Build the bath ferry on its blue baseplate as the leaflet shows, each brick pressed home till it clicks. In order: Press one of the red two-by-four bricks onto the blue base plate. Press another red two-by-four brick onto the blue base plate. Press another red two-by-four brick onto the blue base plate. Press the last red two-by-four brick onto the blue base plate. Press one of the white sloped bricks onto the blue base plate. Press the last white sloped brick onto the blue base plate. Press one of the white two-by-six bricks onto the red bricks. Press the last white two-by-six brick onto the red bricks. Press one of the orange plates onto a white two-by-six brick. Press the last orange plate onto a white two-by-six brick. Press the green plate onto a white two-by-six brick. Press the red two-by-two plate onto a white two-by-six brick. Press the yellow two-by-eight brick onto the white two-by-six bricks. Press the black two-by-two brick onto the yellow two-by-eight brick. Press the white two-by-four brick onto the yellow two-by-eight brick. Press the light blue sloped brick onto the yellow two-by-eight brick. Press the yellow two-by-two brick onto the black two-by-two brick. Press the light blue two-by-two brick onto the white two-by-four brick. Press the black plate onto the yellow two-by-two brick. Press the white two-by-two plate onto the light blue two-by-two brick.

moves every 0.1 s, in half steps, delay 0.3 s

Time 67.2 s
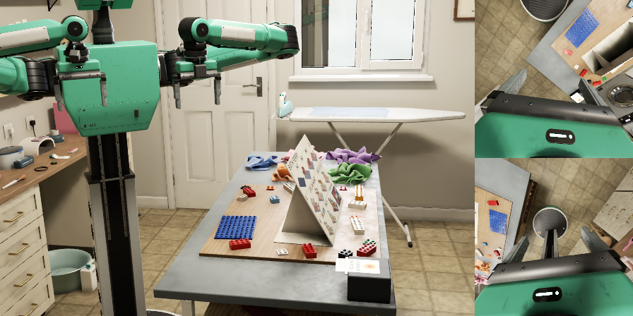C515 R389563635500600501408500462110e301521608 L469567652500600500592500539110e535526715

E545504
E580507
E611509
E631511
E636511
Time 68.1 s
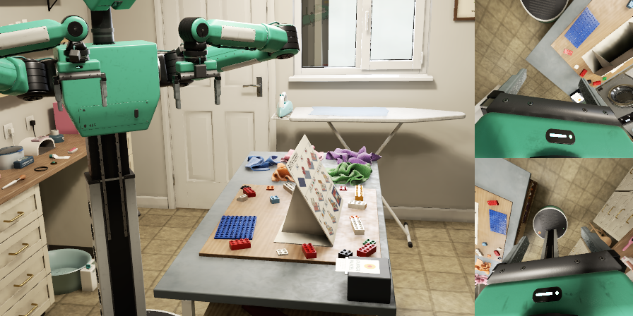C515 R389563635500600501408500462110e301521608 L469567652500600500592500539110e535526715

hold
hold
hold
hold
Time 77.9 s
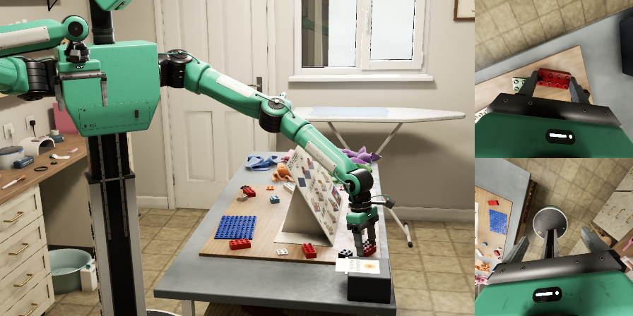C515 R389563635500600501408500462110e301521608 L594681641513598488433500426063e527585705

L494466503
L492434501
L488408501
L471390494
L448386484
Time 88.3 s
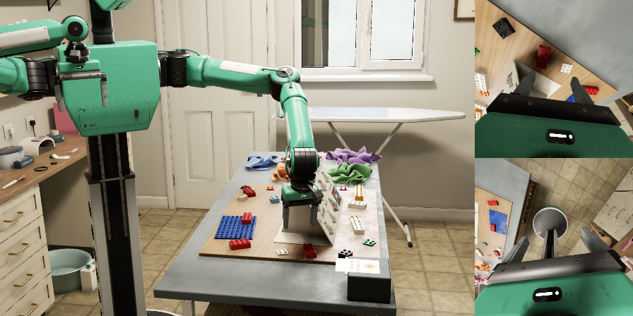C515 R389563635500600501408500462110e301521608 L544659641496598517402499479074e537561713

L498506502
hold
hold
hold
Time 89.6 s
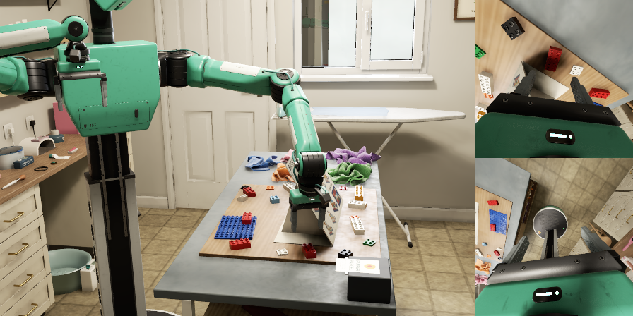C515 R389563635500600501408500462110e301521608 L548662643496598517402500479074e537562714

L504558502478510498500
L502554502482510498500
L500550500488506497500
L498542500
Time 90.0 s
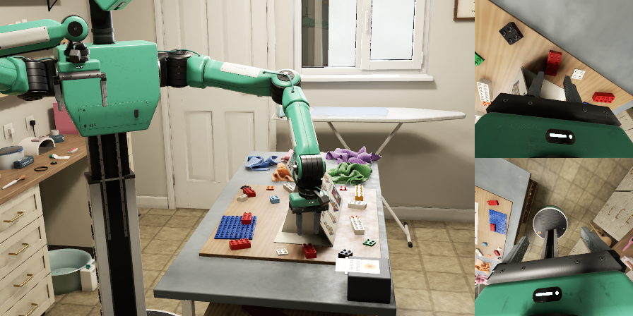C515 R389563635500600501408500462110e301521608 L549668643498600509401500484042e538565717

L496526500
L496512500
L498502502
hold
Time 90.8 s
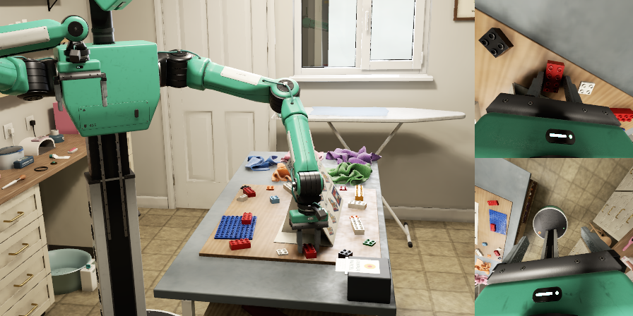C515 R389563635500600501408500462110e301521608 L550681643500600500401500488042e536571718

hold
hold
L498494500
L498484500
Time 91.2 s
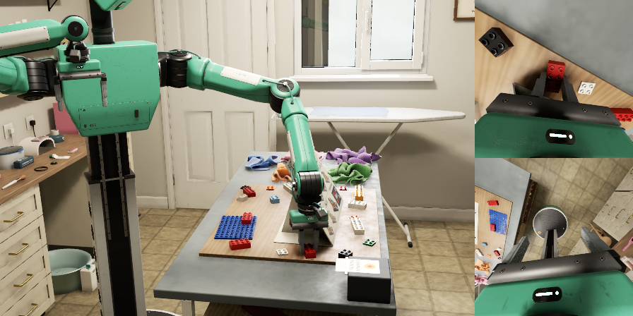C515 R389563635500600501408500462110e301521608 L550681643500600500401500488031e536571718

L498474500
L498470502
L496470500
L490474501
L482476500
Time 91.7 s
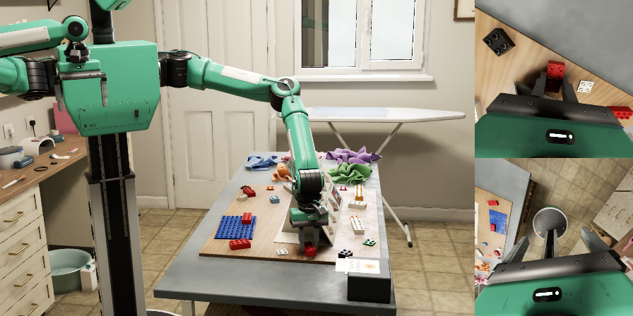C515 R389563635500600501408500462110e301521608 L550679643500600500401500488030e537570718

L472470496500502500500
L457462494
L443456495500504500500e504474496
L433450496
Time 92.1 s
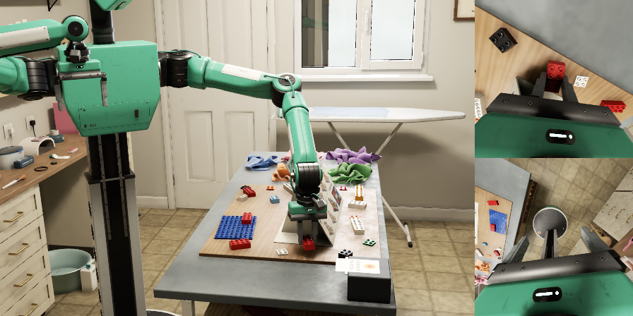C515 R389563635500600501408500462110e301521608 L548674643500600500401500488030e538567720

L420446499502504500500
L408446504500506500500
L395454515500506500500
L388464530500506500500
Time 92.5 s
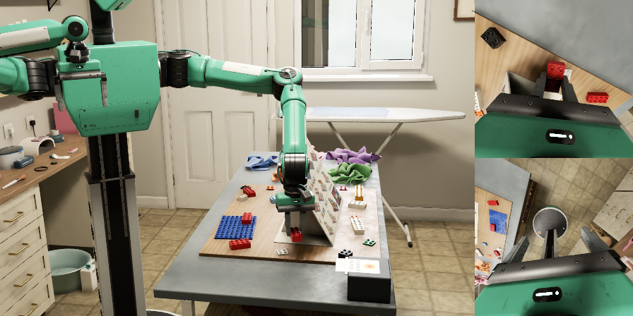C515 R389563635500600501408500462110e301521608 L537665642500600500400500491030e539562721

L388486552502508502500e503490506
L396506571500508502500
L411522588500508502500
L427532603500508500500
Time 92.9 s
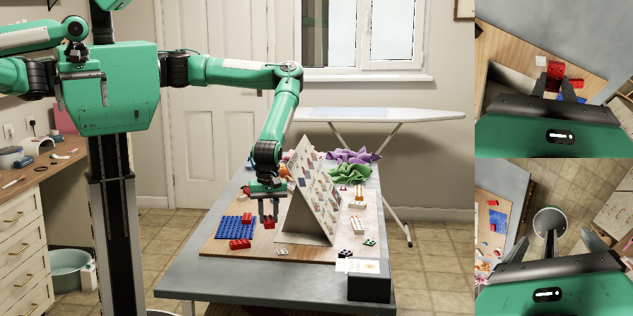C515 R389563635500600501408500462110e301521608 L516656644501600500400500495030e540557723

L444536611500508500500e508514545
L454536616500508502500e507514552
L464534620502508502500e507514562
L473532623502508500500e506512568
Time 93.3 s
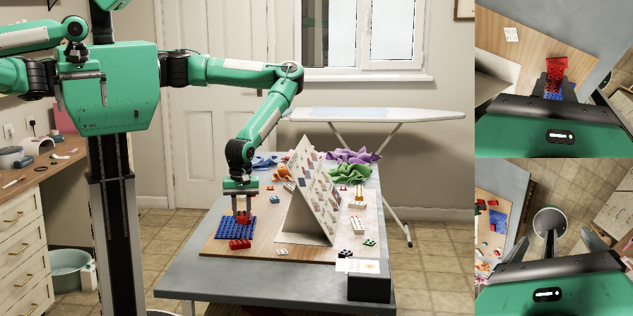C515 R389563635500600501408500462110e301521608 L497659662500600500400500501030e542559729

L477530623500506500500e503514580
L480528616500506500500e498522589
L487524600e497514575
L493518577500504500500e497502553
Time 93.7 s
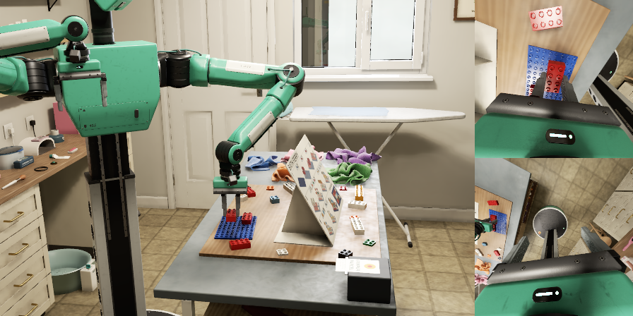C515 R389563635500600501408500462110e301521608 L489667687500600500400500507030e543562742

L494518545e498502520
L496522520
L497516506
L498508502
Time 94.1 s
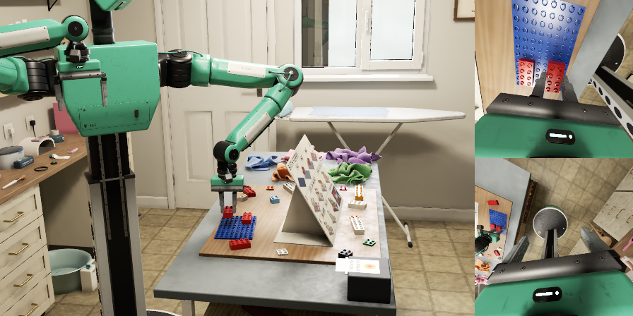C515 R389563635500600501408500462110e301521608 L486672708500600500401500510030e542564758

hold
hold
hold
hold
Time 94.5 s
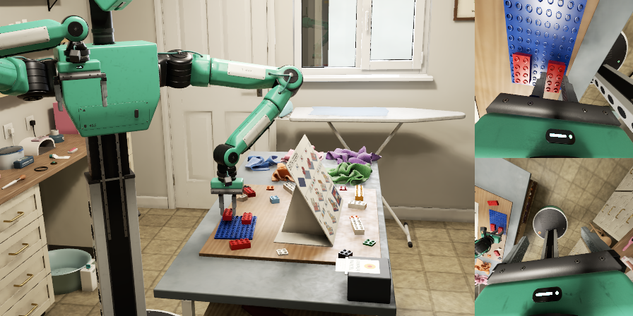C515 R389563635500600501408500462110e301521608 L486676710500600500401500511030e542565758

hold
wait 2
L498500500
hold
hold
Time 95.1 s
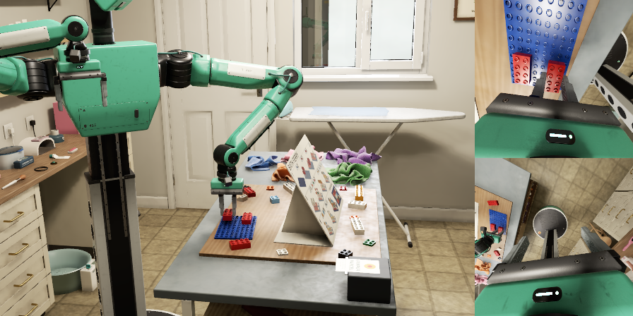C515 R389563635500600501408500462110e301521608 L486676710500600500401500511030e542565758

hold
L500504502
L500510504
L500512502
L498510502
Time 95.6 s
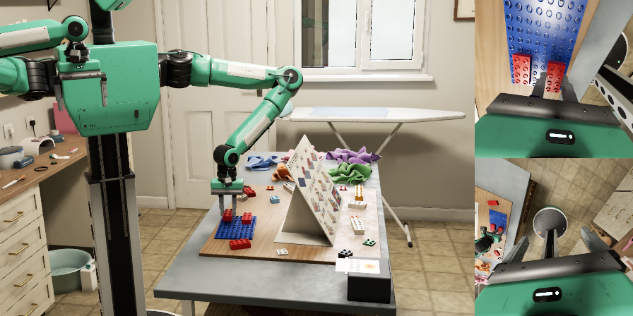C515 R389563635500600501408500462110e301521608 L486676710500600500401500511030e542565758

hold
L498502502500502500500
hold
hold
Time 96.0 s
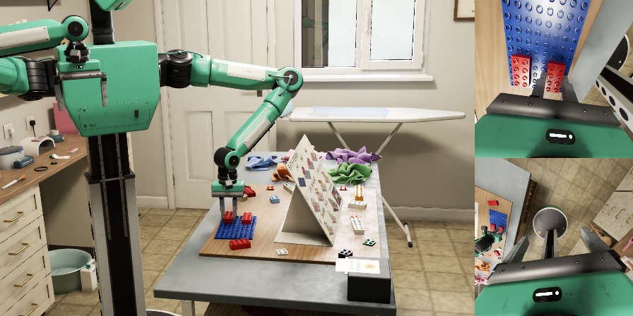C515 R389563635500600501408500462110e301521608 L487679710500600500401500511031e542566757

hold
L498498502
hold
L500498500
L500500500
L500500500
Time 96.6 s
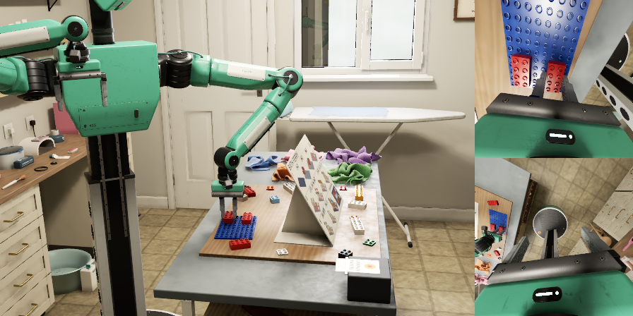C515 R389563635500600501408500462110e301521608 L487679711500600500401500512030e542566757

L500502500
L500512502
L498522502
L498526502
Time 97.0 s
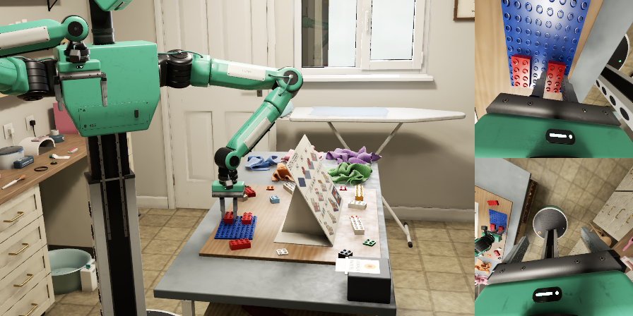C515 R389563635500600501408500462110e301521608 L487679710499600500401499511030e542566757

hold
L498506502
L498494502
L498492502
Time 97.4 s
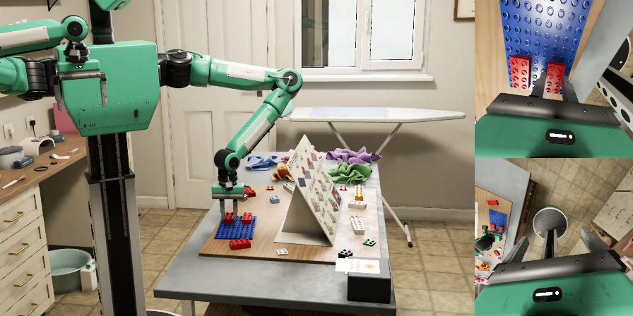C515 R389563635500600501408500462110e301521608 L487680710500600500401500511031e542567756

hold
hold
hold
hold
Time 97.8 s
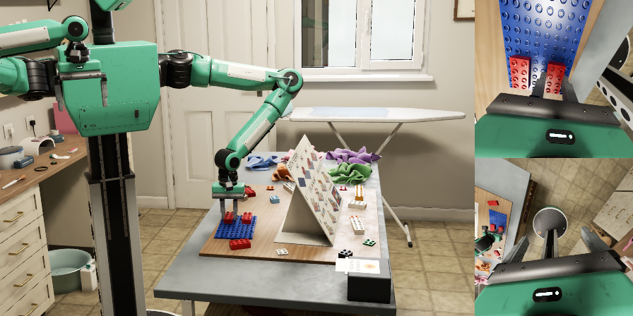C515 R389563635500600501408500462110e301521608 L487680710500600500401500512031e542567757

L498498500500500500511
hold
hold
L498498502
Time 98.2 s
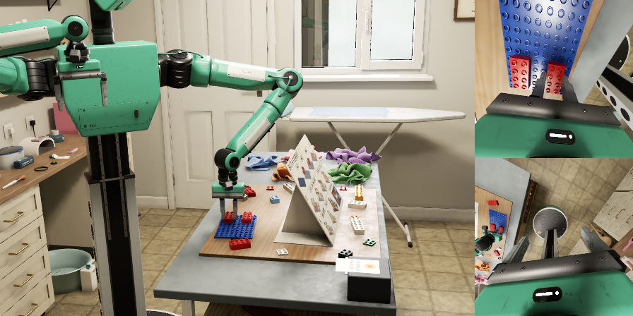C515 R389563635500600501408500462110e301521608 L487680710500600500401500512031e542567757

L498494502
L498482502
L500464498498502498500
L501444484498516498500
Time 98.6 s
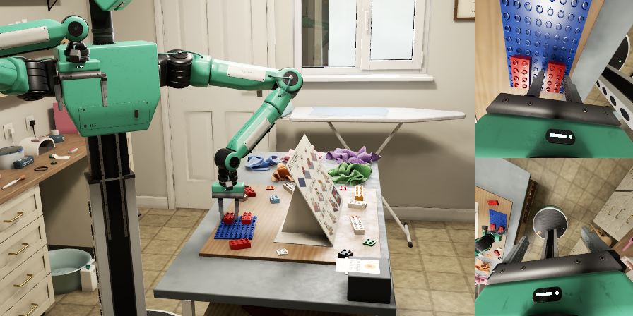C515 R389563635500600501408500462110e301521608 L487680710499600500401499512042e542567757

L505434465500532500500
L510446431502548500500
L515468402500562500500
L518482388500568500500
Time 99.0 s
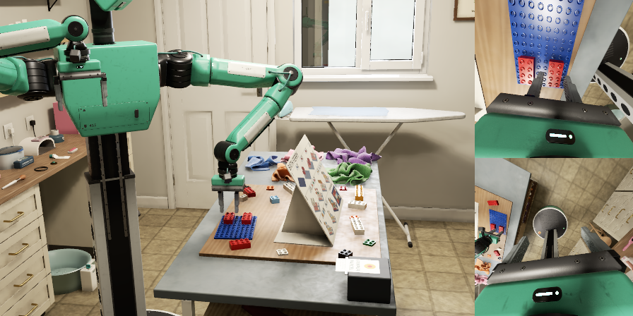C515 R389563635500600501408500462110e301521608 L487671708500600499402500519042e542564760

L518488388500570500500e499490402
L518490390500572498500
L517494392500572498500
L515504398500566500500
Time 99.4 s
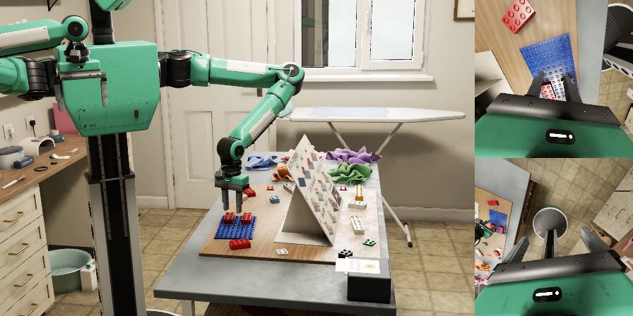C515 R389563635500600501408500462110e301521608 L491665688500600500420500560042e543562749

L514516408498556500500
L511536439498542500500e482512433
L505546469500528500500
L501534492500514500500
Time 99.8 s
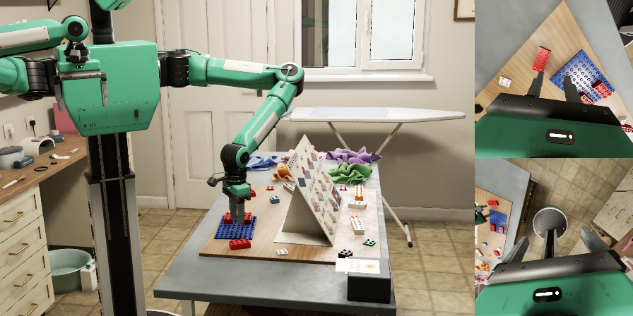C515 R389563635500600501408500462110e301521608 L495665665500600500458500591042e542560730

L500516502
hold
hold
hold
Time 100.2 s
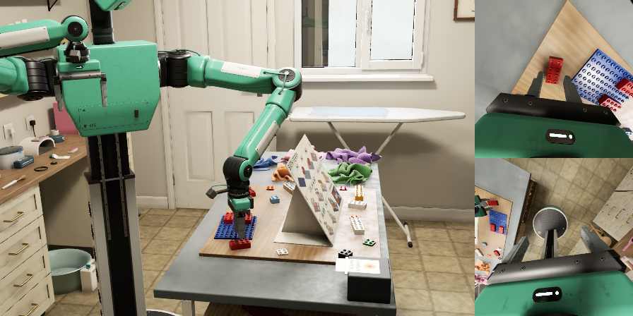C515 R389563635500600501408500462110e301521608 L496673658499600501475499597042e539563720

L498500500
L498506500
L498516502
L498526502
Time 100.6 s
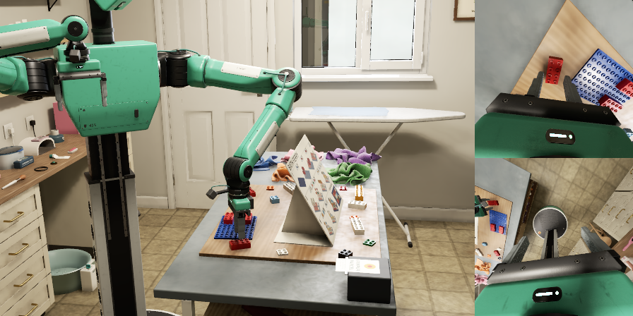C515 R389563635500600501408500462110e301521608 L496673658500600500475500597042e539563720

L498532502
L498528502
L498522502
L498510500
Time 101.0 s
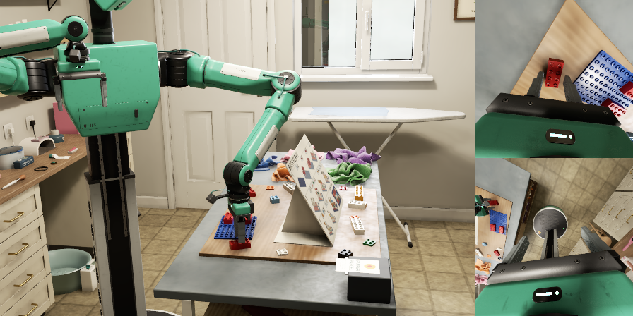C515 R389563635500600501408500462110e301521608 L496677658500600500475500597042e538565719

hold
hold
hold
hold
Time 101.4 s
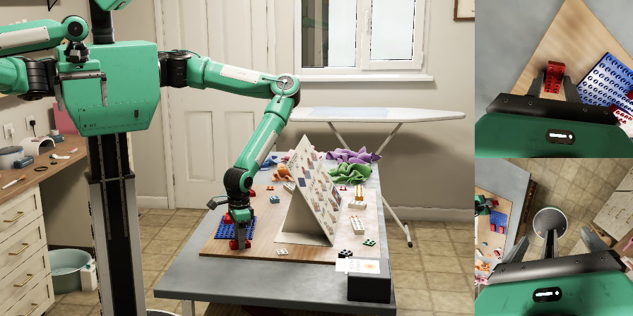C515 R389563635500600501408500462110e301521608 L496681658500600500475500597042e537568717

L498498502500500498479
hold
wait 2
L498496502
L498482502
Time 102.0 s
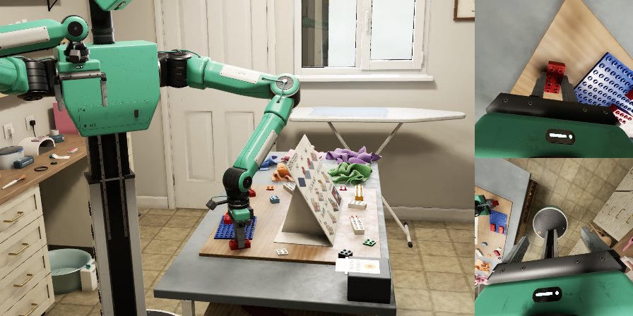C515 R389563635500600501408500462110e301521608 L496681658500600500475500597031e537568717

L500464502500496500500
L501442506500482500500
L499428516500466500500e515466531
L504438540500450500500e519468551
L507458560500438500500
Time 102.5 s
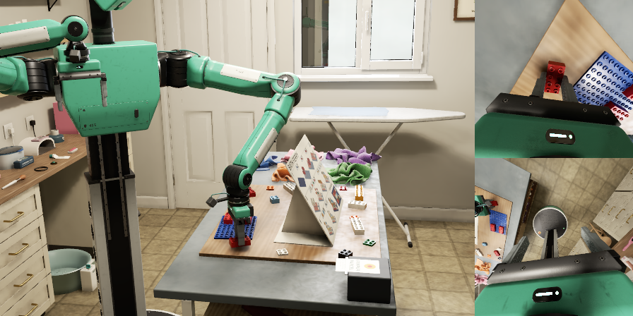C515 R389563635500600501408500462110e301521608 L496678658500600500474500597030e538566719

L508478572500432500500
L506490574500430502500
L508494574500430502500
L508500574500430500500
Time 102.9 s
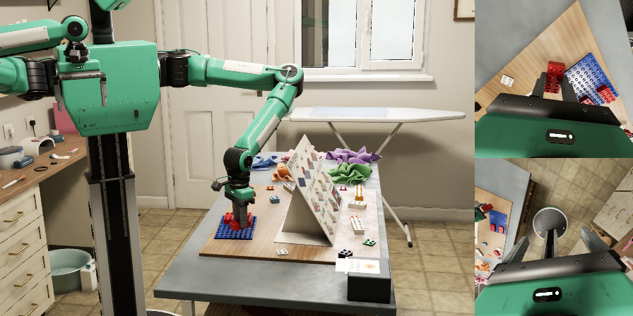C515 R389563635500600501408501462110e301521608 L497666666500600500443500582030e542560730

L506520568500434500500e501504552
L503540558500442500500e499510530
L501550538500460500500
L502548524500478500500
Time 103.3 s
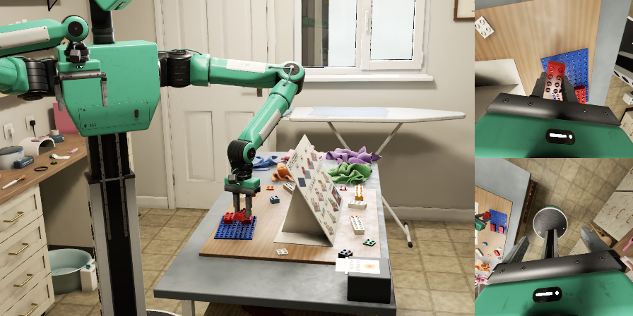C515 R389563635500600501408500462110e301521608 L500665681499600500410500543030e543561747

L501532512500490500500
L499512506
hold
hold
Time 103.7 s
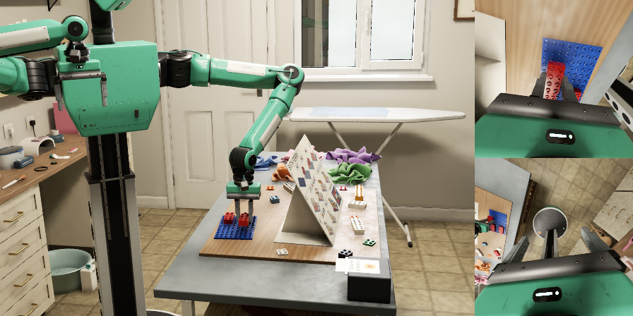C515 R389563635500600501408500462110e301521608 L501674690499600500401499513030e543564751

hold
L499502506
L497504510
L497506512
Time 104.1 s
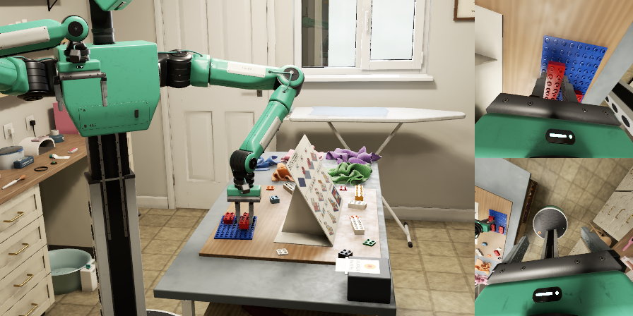C515 R389563635500600501408500462110e301521608 L501676691499600500401499512030e543564751

L497508510
L499510506
L498508502502500498500
L498504500
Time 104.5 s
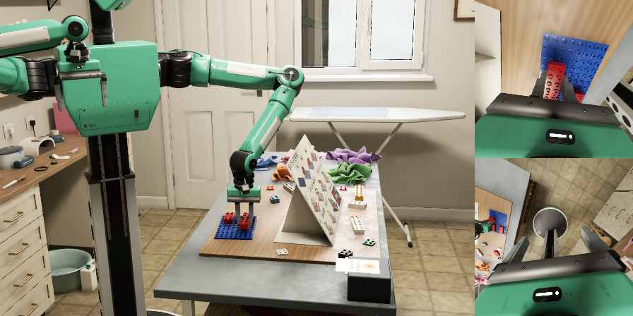C515 R389563635500600501408500462110e301521608 L500677692499600500401499512030e543565751

L498502500500500500500
hold
hold
hold
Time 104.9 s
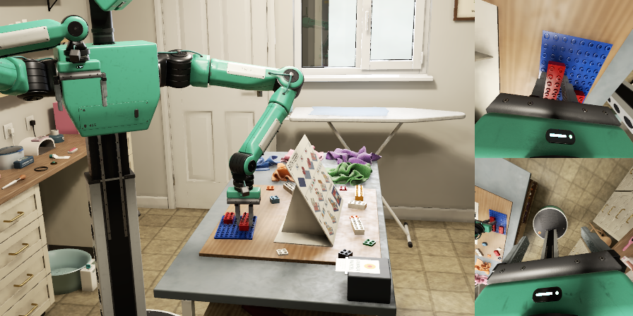C515 R389563635500600501408500462110e301521608 L501679693500600500401500512030e543566751

L498500500
L500498500
L500498500498500502500
L500500500
L500500500
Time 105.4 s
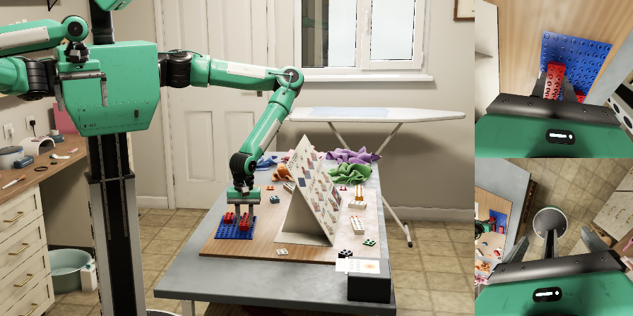C515 R389563635500600501408500462110e301521608 L501679693500600500401500512030e543566751

L500502500
L500512500
L498522500
L498526500
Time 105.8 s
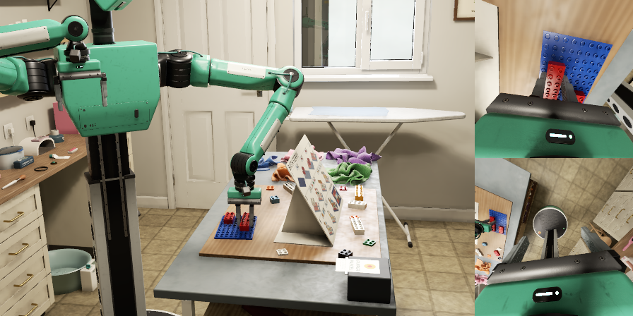C515 R389563635500600501408500462110e301521608 L501679693499600500401499511030e543565751

L498524502500500500500
L498508502
L498496502
L498494502
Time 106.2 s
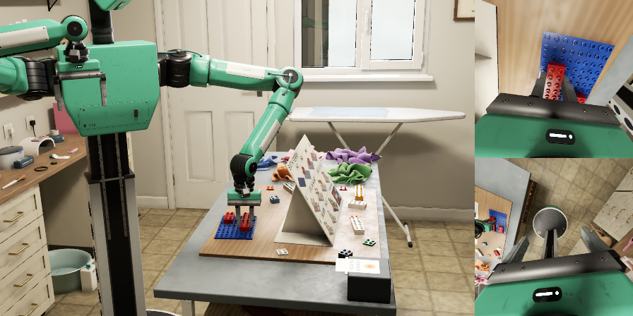C515 R389563635500600501408501462110e301521608 L501681693500600499401500511031e543566750

hold
hold
hold
hold
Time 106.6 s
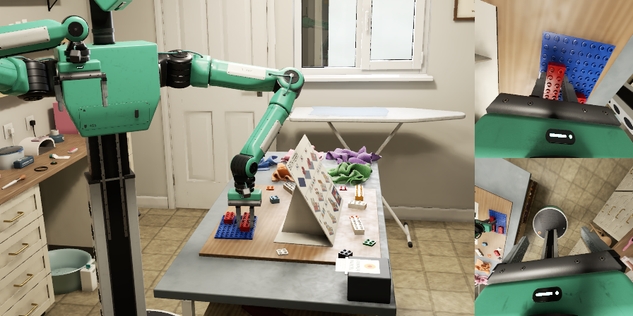C515 R389563635500600501408500462110e301521608 L501680692499600500401499511031e543566751

hold
L498496502500500500511
hold
hold
hold
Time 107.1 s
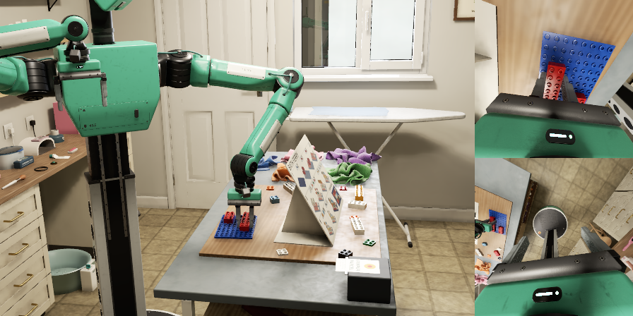C515 R389563635500600501408500462110e301521608 L501680693499600500401499511031e543566751

L498490500
L498476500502500498500
L499458510502498498500e503476514
L500442528502496500500
